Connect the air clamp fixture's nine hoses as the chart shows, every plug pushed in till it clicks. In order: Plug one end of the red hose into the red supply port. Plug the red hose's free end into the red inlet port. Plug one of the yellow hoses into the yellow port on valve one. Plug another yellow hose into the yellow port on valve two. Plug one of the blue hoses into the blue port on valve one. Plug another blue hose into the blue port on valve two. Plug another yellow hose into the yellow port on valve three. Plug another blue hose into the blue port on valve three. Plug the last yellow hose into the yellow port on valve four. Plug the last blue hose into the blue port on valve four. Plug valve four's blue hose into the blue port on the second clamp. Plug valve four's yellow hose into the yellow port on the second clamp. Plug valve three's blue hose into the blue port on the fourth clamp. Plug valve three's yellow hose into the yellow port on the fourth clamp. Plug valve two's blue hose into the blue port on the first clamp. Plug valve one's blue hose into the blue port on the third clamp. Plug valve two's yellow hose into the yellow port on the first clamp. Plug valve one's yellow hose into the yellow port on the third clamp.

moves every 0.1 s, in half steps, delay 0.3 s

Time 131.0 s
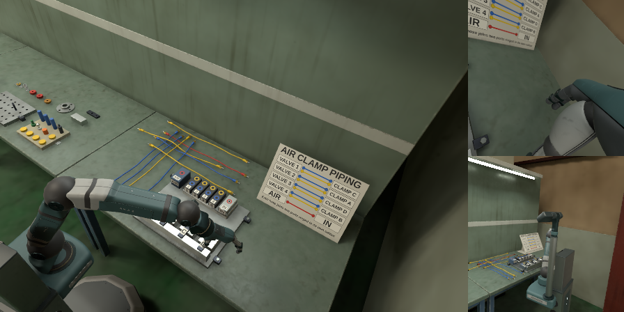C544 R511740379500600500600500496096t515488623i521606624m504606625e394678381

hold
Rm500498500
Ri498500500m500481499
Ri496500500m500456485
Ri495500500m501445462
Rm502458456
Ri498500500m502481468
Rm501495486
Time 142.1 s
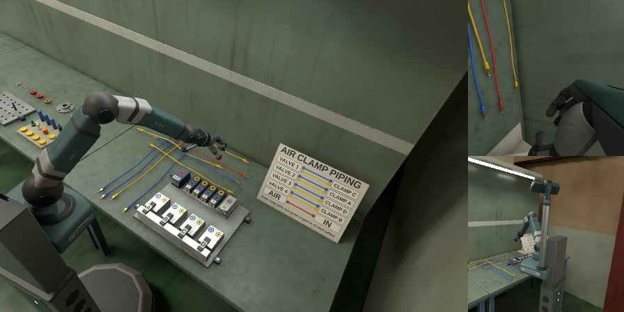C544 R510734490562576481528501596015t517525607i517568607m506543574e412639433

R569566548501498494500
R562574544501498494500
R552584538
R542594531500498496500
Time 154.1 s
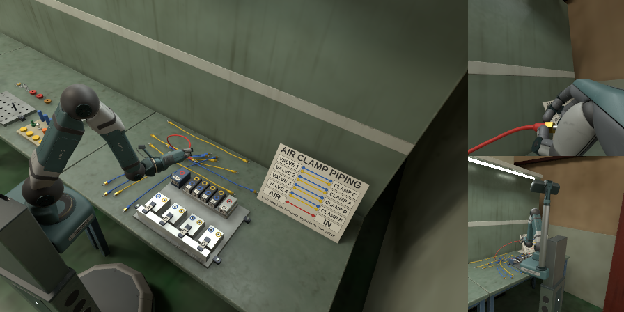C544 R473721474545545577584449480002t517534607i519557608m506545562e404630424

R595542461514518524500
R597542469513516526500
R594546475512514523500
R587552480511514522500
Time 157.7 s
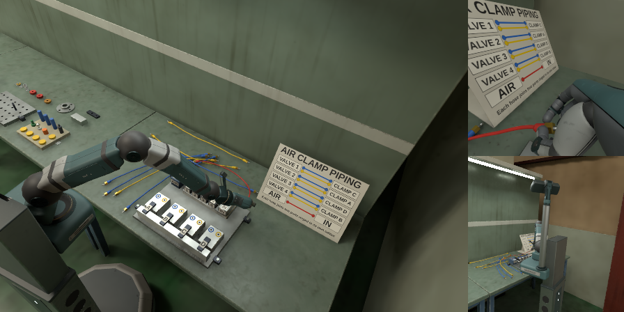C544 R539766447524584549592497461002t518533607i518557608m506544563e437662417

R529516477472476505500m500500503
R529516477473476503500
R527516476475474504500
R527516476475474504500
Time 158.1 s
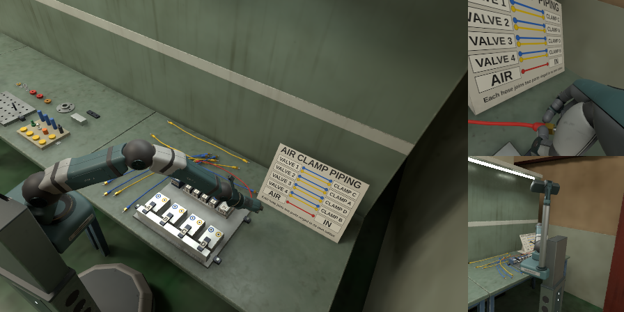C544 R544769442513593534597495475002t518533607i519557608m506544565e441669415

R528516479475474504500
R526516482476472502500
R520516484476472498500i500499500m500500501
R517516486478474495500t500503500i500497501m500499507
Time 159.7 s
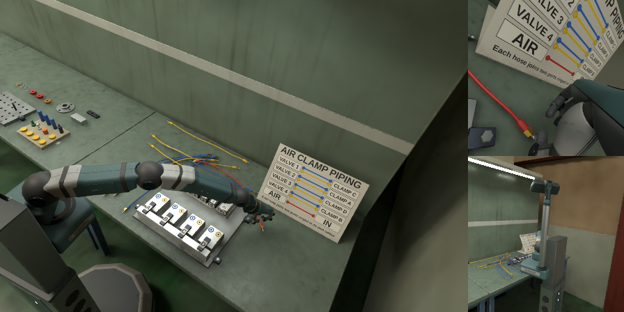C544 R557778432508599488595496531013t517527606i517567608m506543574e447691414

R502510508480474491500
R503510506482478492500
R502508505485482494500
R501506503489488496500
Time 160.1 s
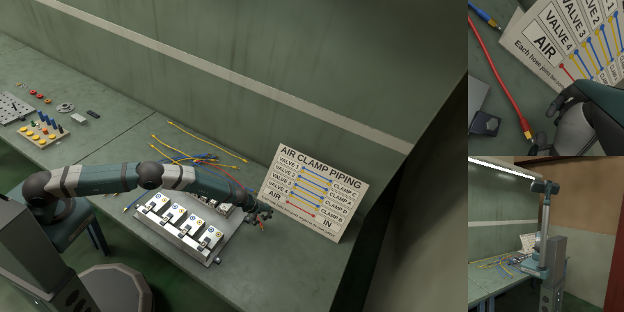C544 R558781433518595476586497550015t517525606i517568608m506543574e447692415

R501504503495494497500
R499502502498498499500
R500500500
R500498500
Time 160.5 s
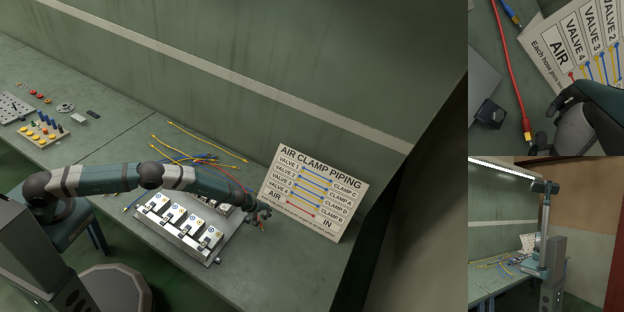C544 R559782434528590467577500564015t517525606i517568608m506543574e447693416

R500500500
R500514500
R498536499
R500544500
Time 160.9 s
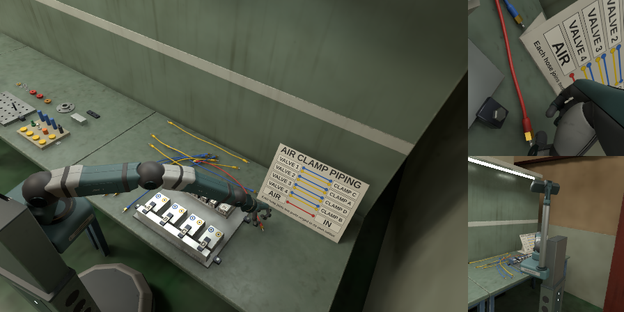C544 R559783434529590467576500565015t517525606i517568608m506543574e447693416

R500538500
R498522499
hold
Ri500501500
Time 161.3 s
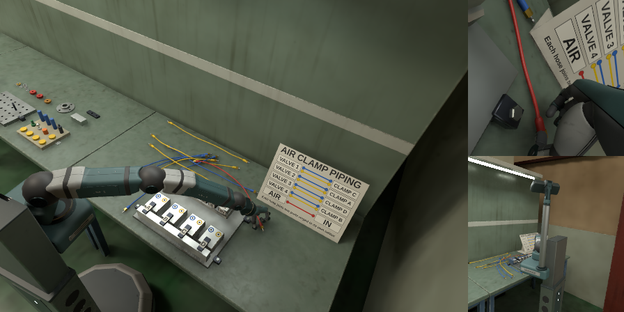C544 R559790434528590467576500565015t517525606i517568608m506543574e447699416

R500504500
hold
Rt500502500i500498500
Rt500505500i500496500
hold
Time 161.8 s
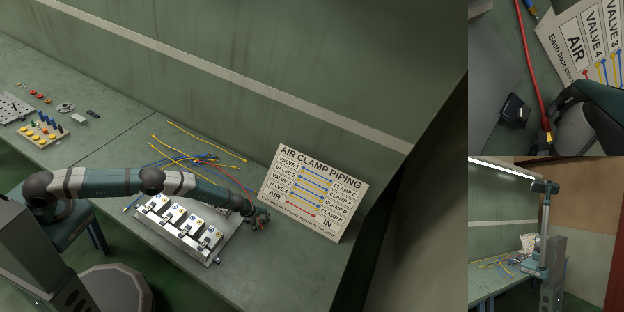C544 R559791434529590467576500565015t517525606i517568607m506543574e447701416

Ri500496501
Ri500496501
Rt500501500i500496501
Rt500497500i500495500
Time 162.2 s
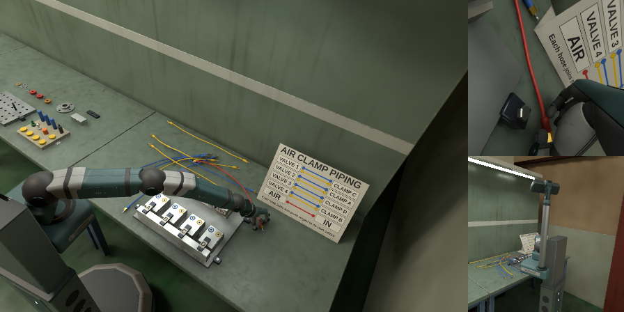C544 R559791434529590467576500565011t517528606i517566607m506543574e447701416

R498504499i500495500
Ri500495500
Ri500496500
Ri500496500
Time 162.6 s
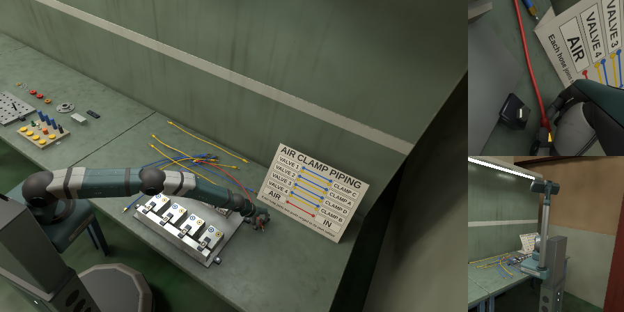C544 R559791434529590467576500565007t517530606i518561608m506543574e447701416

Ri500496500
Ri500498501
Rt500503499i500499499
Rt501506498i501497498m500500497
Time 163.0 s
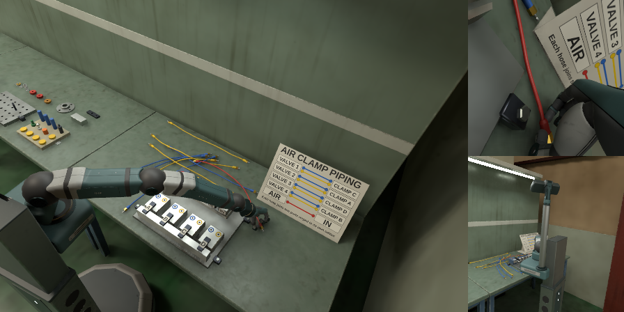C544 R559791434529590467576500565008t517528606i519557607m506543574e447701416

Rt501508497i501495497
Rm500500497
Rt501506498i501493498m500500497
Rm500500497
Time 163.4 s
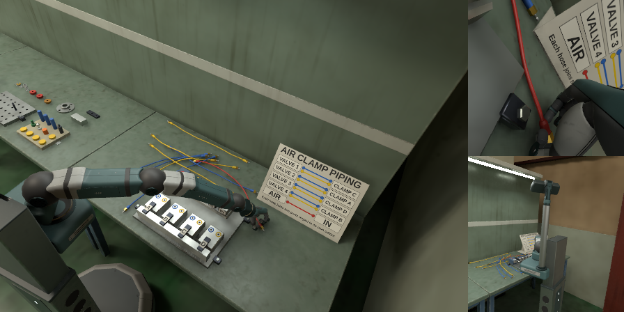C544 R559791434529590467576500565005t517529606i519555607m506543573e447701416

Rm500500497
Rt500504497m500500497
Ri501492496m500500497
R500488500t501511493i503486491
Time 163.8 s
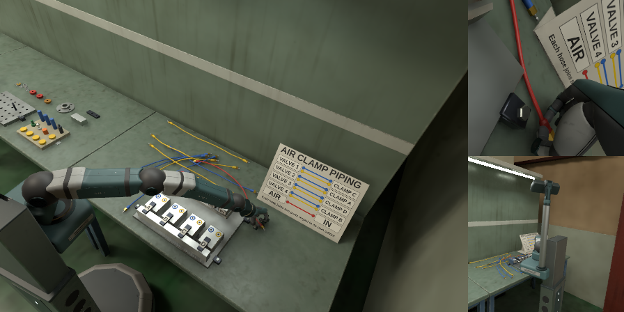C544 R558791434529590467576500565002t518533606i519555607m506543570e447701416

R500462500t502518489i504481486m500501498
R501436498503504502500t502516490i504482488m500501498
R501422498510510503500t501511493i503486491m500501497
R503436499516518504500t500507495i502489494
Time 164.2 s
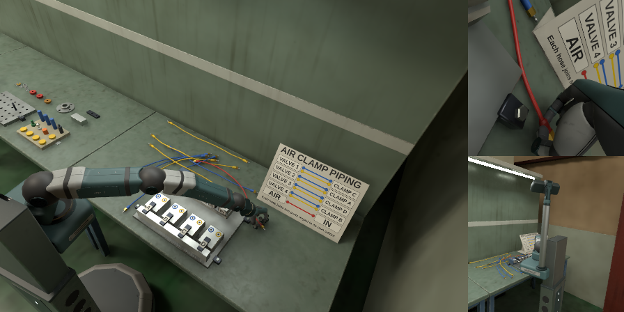C544 R558789434528590467576500565001t518533607i519555608m506544565e447700416

R503460499520524505500i502490494m500501498
R504476497525528505500
R502480497525528505500
R501482498525528505500
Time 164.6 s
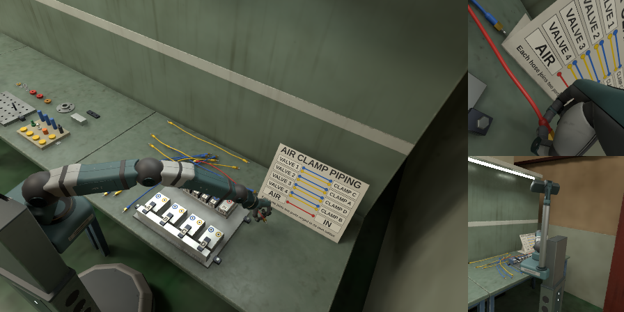C544 R559775434523593472582496557002t518533607i519555608m507545562e446689416

R503482499525528505500
R503484499523528504500
R501484498523528504500
R501484498525528505500
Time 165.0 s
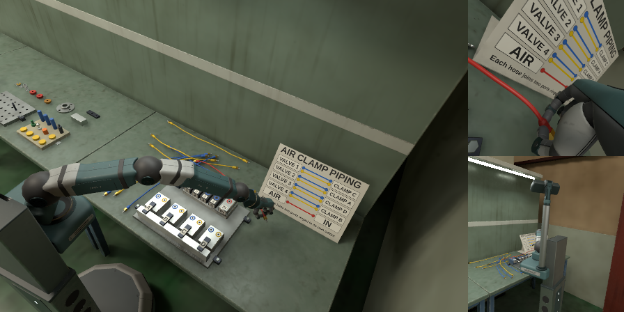C544 R559771434516598486593490537002t517533607i520555608m506546562e446686415

R501482498525528505500
R502482497523526504500
R502484497523526504500
R501486498525528505500
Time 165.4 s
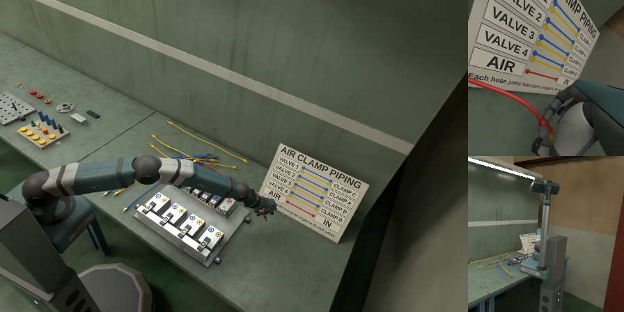C544 R559768434511599502598489514002t517533607i520555608m506546562e446684414

R501484498526528503500
R500482496524528502500
R500484496525528505500
R499486497525528505500
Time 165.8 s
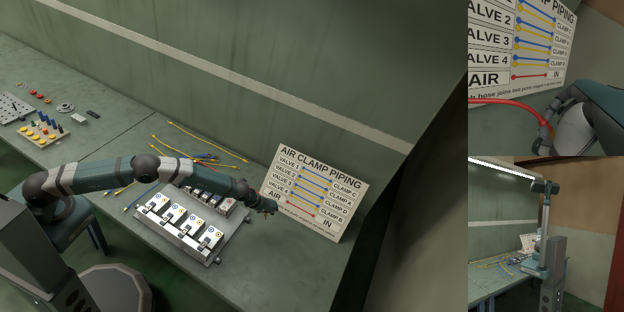C544 R559764435510598518599491491002t517534607i520555608m506546562e445681413

R501484498523526504500
R499484497523526504500
R498486499525528505500
R500484500526528503500
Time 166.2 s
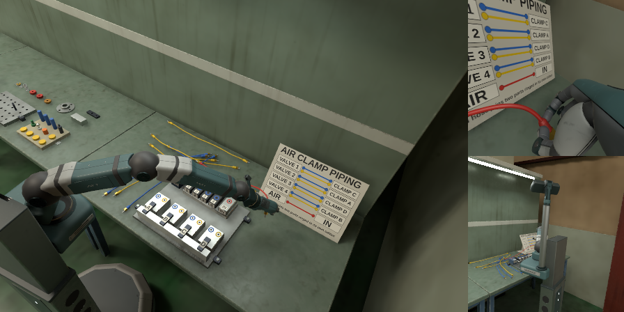C544 R560761435513593534595498469002t517534607i520555608m506546562e444678412

R500484500526528503500
R499484497523526504500t502506496m500500501
R498486499525526505500
R498486499526528503500
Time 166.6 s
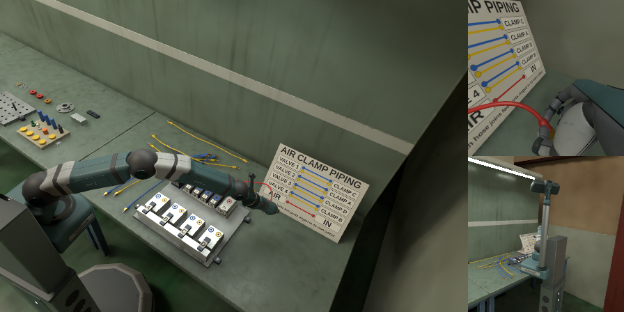C544 R560757435520586548587508451002t517534607i520555608m506546562e444675411

R498484499526528503500
R498484499525526505500
R500484500525526505500
R498486499525526505500
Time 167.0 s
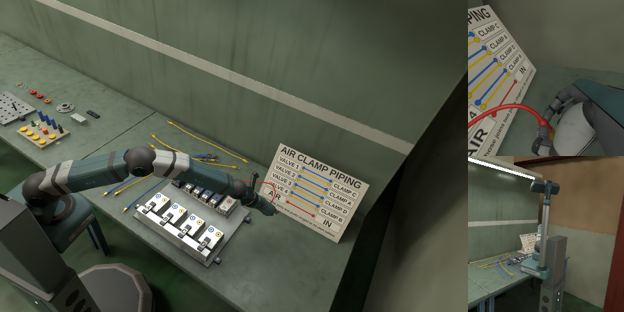C544 R560753435529576558574521436002t517534607i520555608m506546563e442671411

R497486501526526503500
R499484502526528503500
R499484502525528505500
R498486499525526505500
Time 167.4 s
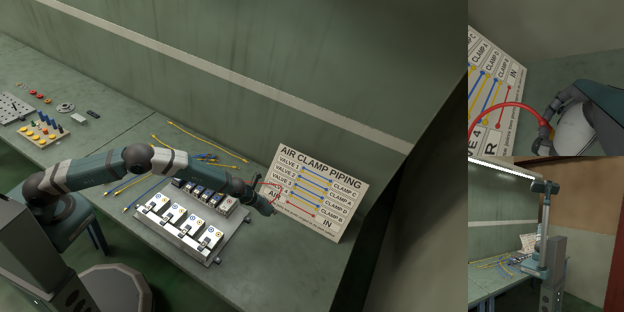C544 R560750435539565565559536428002t517533607i520555608m506546563e441669411

R498484499524526502500
R497466501524526502500
R495444502524524502500
R491422500518518501500i501489493
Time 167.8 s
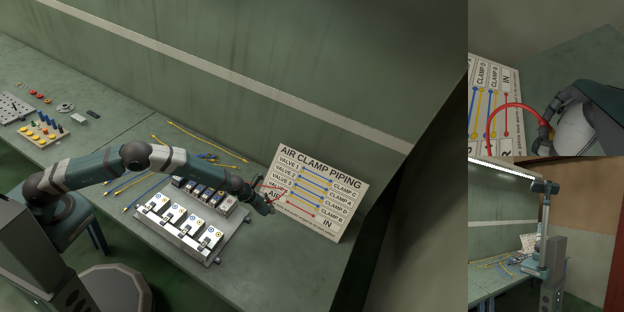C544 R560746435551554567543552426002t518533607i520555608m506546563e440666411

R489402499508508498500t502506496
R489394499502502497500t502507495
R489390499500500496500i502488493
R488394500500500496500i502489494
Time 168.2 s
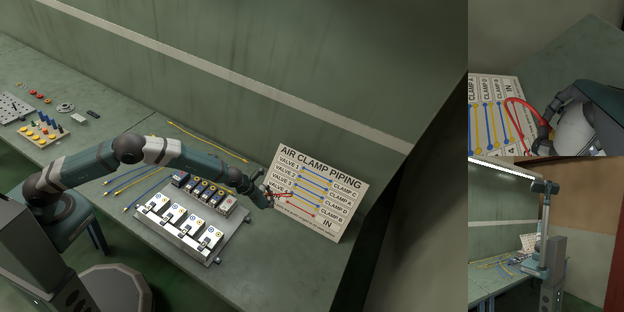C544 R559732436562544566531563429002t518533607i520555608m506546563e436658411

R488392500500498496500t500509494i502488492
R490392501498498495500t500510494i503487492
R489390499498498495500t499506496i502490494
R489392499500498496500
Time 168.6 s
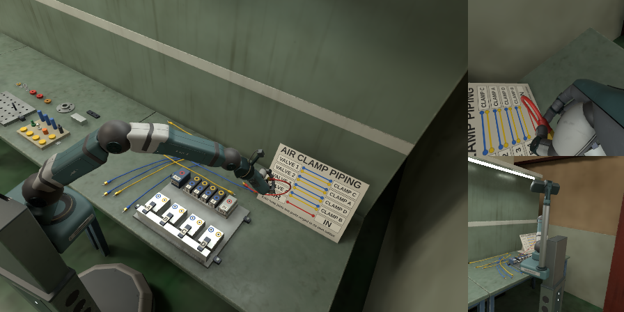C544 R557708435563541566533563429002t520533607i519555608m506546563e428647410

R491392500500500496500
R490394501500498496500
R488394500498498495500
R489390499498498495500t500509494i503488492
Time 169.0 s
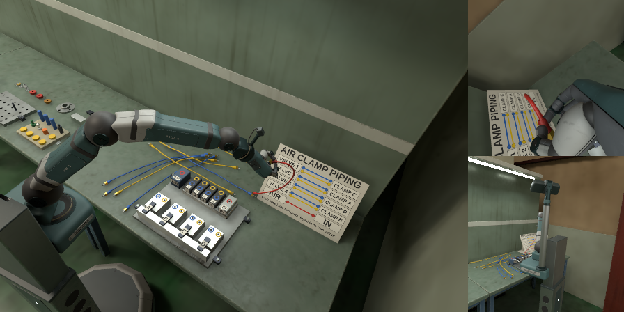C544 R554684435564539566536561429002t519533607i519555608m506546563e421639409

R489392499500500496500t500511493i503486491
R489392499501500494500t500513491i503484489
R488392500499498493500t500515490i504482488
R478396502498498495500t501517489i505481486
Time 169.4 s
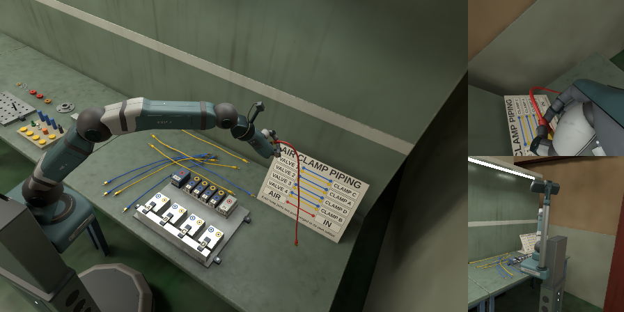C544 R552660435565537567539559429002t519533607i519555607m506546563e417636409

R463406505499498493500i504480486
R436428508499496490500
R409456511499494490500
R396490513499494490500t500513492i504484489
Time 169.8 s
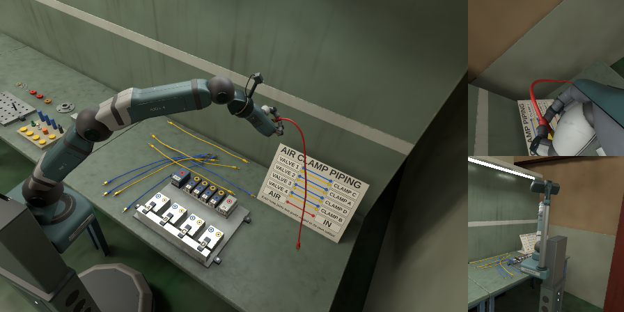C544 R548637434566535567542557429002t519534606i519555607m506546563e417635409

R399522512500494491500t500514491i504483488
R415552510500494496500t500516489i504482486
R432576508t500518488i505481485
R456594505
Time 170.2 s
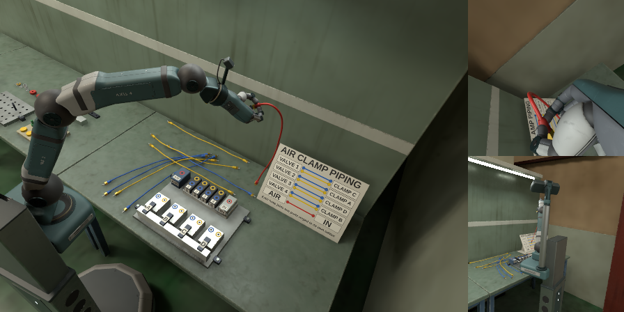C544 R531629437566530569548554431002t520533607i519555608m506546563e396623407

R481606501501500503500
R498610499502502505500t499515490i504482487
R505610496501502507500t499513492i504484489
R505610496501502507500t499509494i503487492m500500499
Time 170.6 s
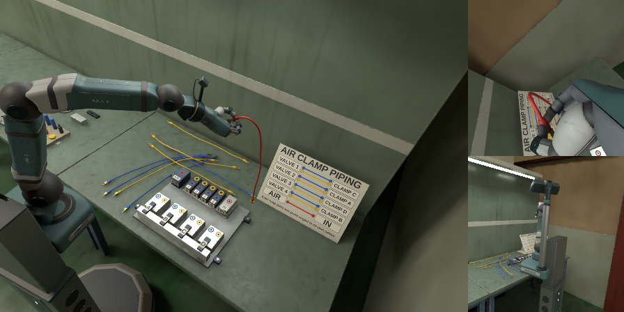C544 R516647438564528571552553432002t519534607i519555608m506546563e379617404

R503608495502502505500t498506496i502490494
R503608495502502505500
R503608495502502505500
R498606499
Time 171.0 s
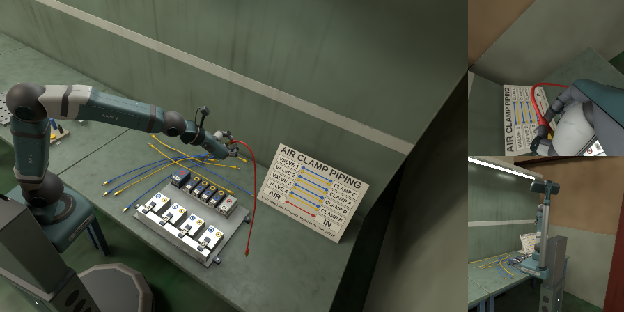C544 R516672438564530570548556432002t519534607i519555608m506546562e382618405

R489606508
R472598521500494496500
R457588536499490490500
R443570548497484485500i502489493m500500501
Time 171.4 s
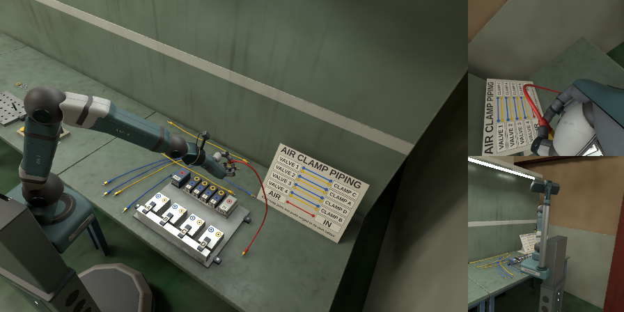C544 R516695437564531570546558432002t518533607i519555608m507546562e391620406

R432554560496480482500t500509494i503487491
R426540567497478480500t500511493i503485490
R425532568498478478500t501513491i503483488
R445520549498484483500t501515490i504482486
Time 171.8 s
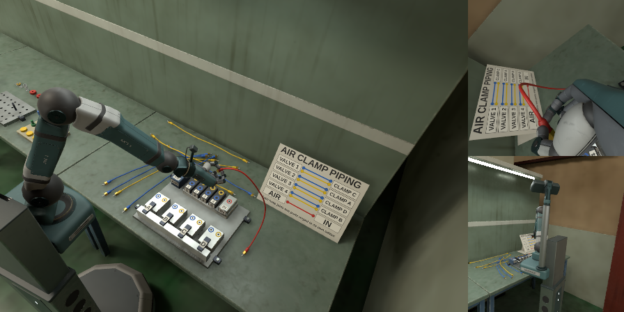C544 R506713446560527575557552436002t518533607i520555608m506546562e397623410

R476508523t501517489i505480485
R495500509501498498500
Rt501513492i504483488m500500499
Rt500508494i503487491
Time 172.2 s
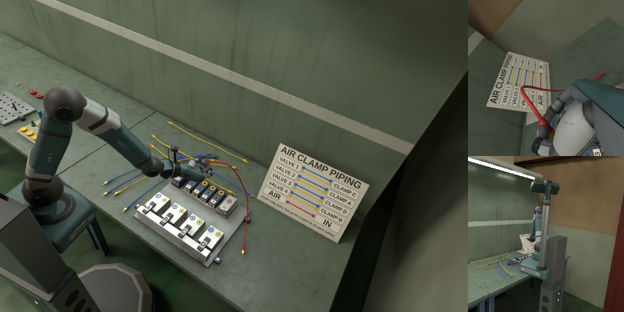C544 R493718458553521582571542444002t518534606i519555608m506546563e398624414

Rt499505496i502489493
hold
R486506513500496496500
R456518542496486486500
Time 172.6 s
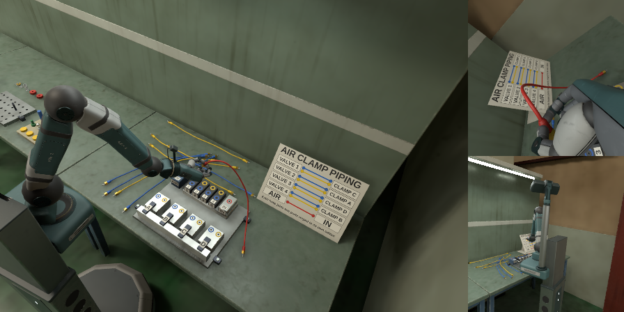C544 R492718458553520583571543444002t518534606i519555608m507546562e398624414

R435530562493476480500t501505497i498490494m500500501
R431536571489474478500t502506496i499489493
R437538572487472479500t502508495i498488492
R443538569483474481500t503511493i499486490
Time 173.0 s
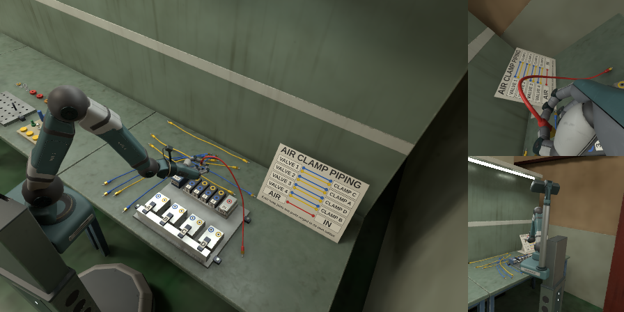C544 R486721464548519586578537449001t516534606i523555608m507545562e399625416

R450540566479474484500t502513492i504483488
R457540561476476486500t502515490i505481486
R463540557473476487500t502517489i505480484
R467546555474476485500
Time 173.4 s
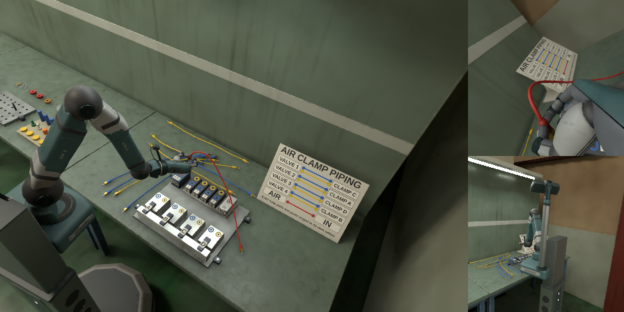C544 R473729479534523591590519462002t518534607i519555608m507545562e404630426

R470556550476478486500t501515490i504482486
R475568541480482491500t500512493i503484489
R481574530486486492500t500508495i503487491m500500499
R487574520491490495500t499505496i502489493
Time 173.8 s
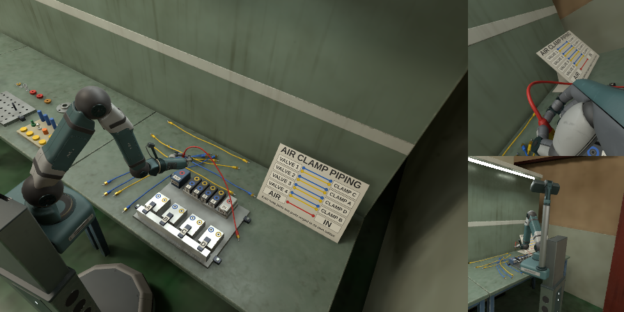C544 R465740490521539590597503476001t518534606i519555608m507545563e407636434

R491568511495494497500
R495556504
R498538499
R501518498
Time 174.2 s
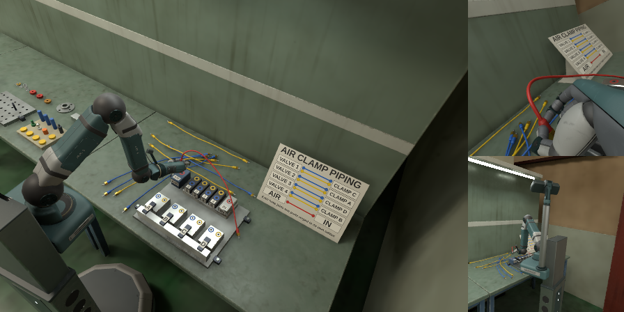C544 R461756496515547587599496485002t518534607i519555608m507545562e414647444

hold
hold
hold
R502506501506500497500
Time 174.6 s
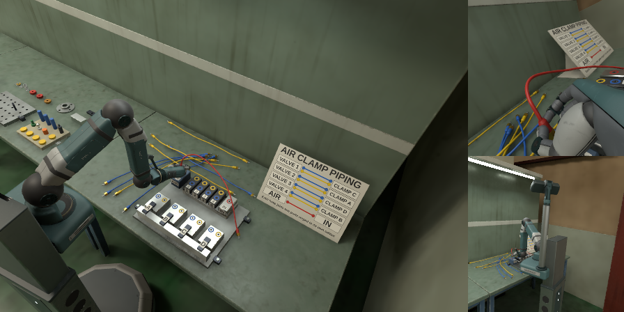C544 R461763496515547587599495485002t518534606i519555608m507545562e418655448

R503512504513502493500
R504514505515502490500
R505514503515502490500
R503512502510500494500
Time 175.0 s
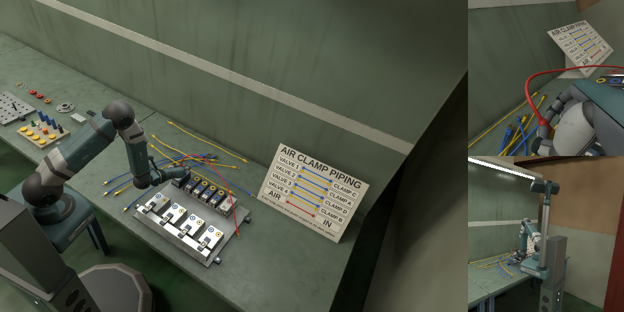C544 R461764496516544588599494485002t518534606i519555608m507545562e418656448

R502512501505500496500
R500510500
R500510500
hold
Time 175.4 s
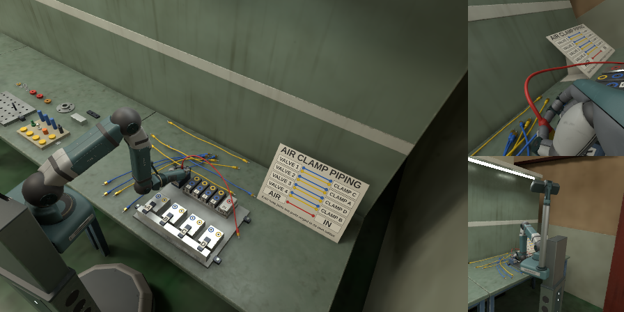C544 R462766497519535592598490483002t518534606i519555608m507545562e422665451

Rt499506496i502488492m500500501
Rt499509495i503486491
Rt500511494i503484489
R500502500t500513492i502483488
